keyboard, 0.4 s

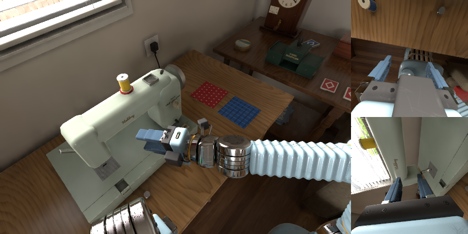R -101 427 274, -91 22 34, 22 97 -4, 42. L -75 501 38, 0 100 0, 70 0 71, 94. Camera 632, -4 77 63, 100 6 0

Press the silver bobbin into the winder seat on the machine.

R> a5 f54 s32 i36 q13 l15
